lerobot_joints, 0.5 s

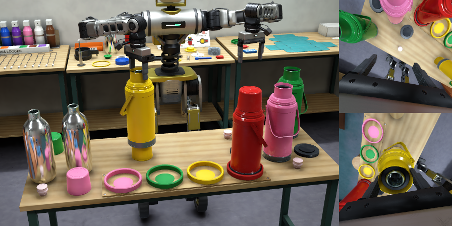R joints 98 41 -85 88 -85 101 106, 489 -207 388, 1 -1 -100, -85 -53 -1, 75. L joints 110 59 -94 101 -77 101 -119, 427 292 411, 1 0 -100, 32 -95 0, 97. Torso joints 468. Base. Camera 2176 -327 973, -90 13 -41, 15 99 -1
{"right_j1.pos": 98.2, "right_j2.pos": 41.0, "right_j3.pos": -84.5, "right_j4.pos": 88.1, "right_j5.pos": -84.8, "right_j6.pos": 100.9, "right_j7.pos": 106.0, "right_grip.pos": 68, "left_j1.pos": 110.3, "left_j2.pos": 59.3, "left_j3.pos": -94.2, "left_j4.pos": 101.1, "left_j5.pos": -77.2, "left_j6.pos": 100.9, "left_j7.pos": -118.9, "left_grip.pos": 89, "t1.pos": 468.5, "forward.pos": 0.0, "left.pos": 0.0, "turn_left.pos": 0.0}

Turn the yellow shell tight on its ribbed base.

{"right_j1.pos": 98.4, "right_j2.pos": 40.9, "right_j3.pos": -84.4, "right_j4.pos": 88.0, "right_j5.pos": -84.8, "right_j6.pos": 101.2, "right_j7.pos": 105.6, "right_grip.pos": 59, "left_j1.pos": 110.3, "left_j2.pos": 59.3, "left_j3.pos": -94.1, "left_j4.pos": 101.1, "left_j5.pos": -77.2, "left_j6.pos": 100.9, "left_j7.pos": -118.9, "left_grip.pos": 89, "t1.pos": 468.0, "forward.pos": 0.2, "left.pos": -0.2, "turn_left.pos": 0.0}
